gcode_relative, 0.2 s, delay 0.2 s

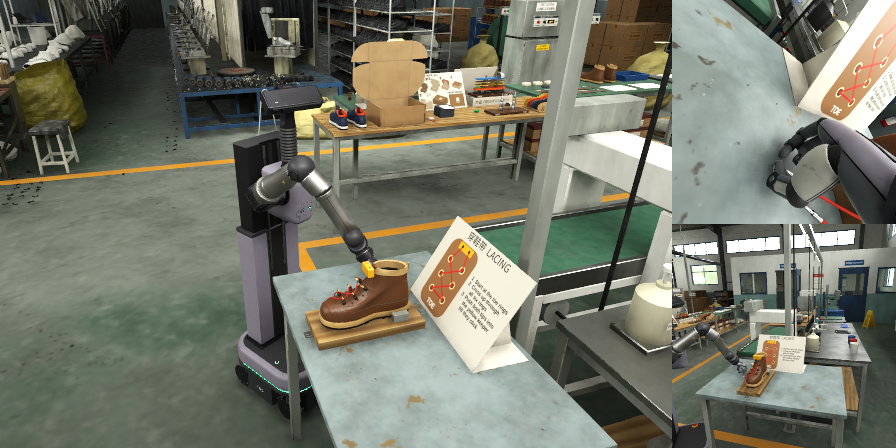R 532 -38 -1, 0 0 -100, 96 27 0, 0, tips 14 30 90, 15 48 92, 5 37 57, -8 34 51. Base. Camera 1423 -1220 968, -61 66 -44, 74 68 -1

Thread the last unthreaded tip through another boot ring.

G91 G1 X0.0 Y0.0 Z0.0 A0.0 B0.0 C0.0 S5.4
M100 (middle) 0.0 -0.1 2.5
